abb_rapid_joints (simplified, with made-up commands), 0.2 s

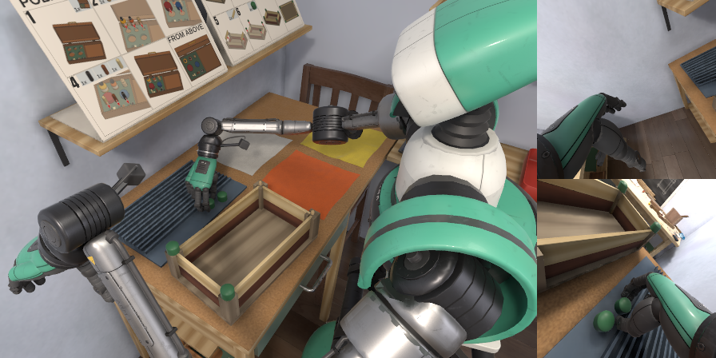R joints 58 23 -44 50 83 -81 -83, 573 -160 824, 1 0 -100, -4 100 0, 35, tips 15 22 124, 24 72 126, 6 72 125, -10 40 66, -22 39 60. L joints 48 41 -6 108 43 -106 17, 522 322 1111, 0 0 -100, -100 0 0, 96, tips 15 12 123, 21 -106 124, 4 -106 125, -13 -107 122, -28 -104 102. Torso joints 285. Base. Camera 146 525 1585, 25 -72 -65, -94 -33 0
T_ROB_R: MoveAbsJ [57.6,23.3,-44.0,49.5,83.1,-80.6,-83.0], v10, fine, tool0;
T_ROB_R: g_MoveTo 35.3;
T_ROB_R: Set_thumb [15.0,21.8,124.4];
T_ROB_R: Set_index [23.6,71.9,125.6];
T_ROB_R: Set_middle [6.4,72.2,125.3];
T_ROB_R: Set_ring [-10.0,39.9,65.8];
T_ROB_R: Set_little [-21.5,39.2,59.7];
T_ROB_L: MoveAbsJ [47.6,40.8,-5.7,108.3,43.0,-105.7,16.6], v10, fine, tool0;
T_ROB_L: g_MoveTo 96.0;
T_ROB_L: Set_thumb [15.0,12.0,123.1];
T_ROB_L: Set_index [21.1,-105.7,124.2];
T_ROB_L: Set_middle [4.0,-106.2,125.3];
T_ROB_L: Set_ring [-12.6,-106.9,121.5];
T_ROB_L: Set_little [-28.2,-104.4,102.2];
Set_torso [285.2];
Set_base [0.0,0.0,0.0];

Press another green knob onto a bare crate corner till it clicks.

T_ROB_R: g_MoveTo 25.0;
T_ROB_R: Set_thumb [15.0,26.8,124.4];
T_ROB_R: Set_index [23.6,65.9,125.6];
T_ROB_R: Set_middle [6.4,67.2,125.3];
T_ROB_R: Set_ring [-10.1,39.9,65.9];
T_ROB_R: Set_little [-20.8,39.4,59.0];
Set_base [0.2,-0.1,0.0];
